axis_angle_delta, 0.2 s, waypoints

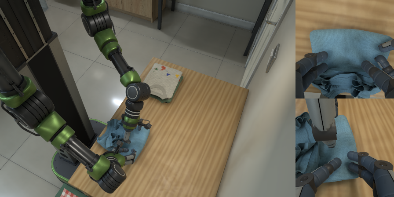R 376 -93 834, 14 71 -69, 99 -7 13, 11, tips 0 -15 146, 12 13 147, -12 13 147. L 356 -16 851, 0 1 -100, 0 -100 -1, 60, tips 0 39 145, 12 -38 147, -12 -38 147. Base. Camera 642 -437 1805, -26 53 -81, 90 44 -1

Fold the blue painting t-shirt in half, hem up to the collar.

right position: 0.0 0.4 -1.6; rotation: -0.97 0.14 -0.21 0.2; gripper: 1.0; thumb: 0.0 0.0 0.0; index: 0.0 0.0 0.0; middle: 0.0 0.0 0.0
left position: -0.1 0.0 -1.7; rotation: -0.82 -0.52 0.26 0.1; gripper: 6.0; thumb: 0.0 0.0 0.0; index: 0.0 0.1 0.0; middle: 0.0 0.1 0.0
base: 0.0 0.0 0.0
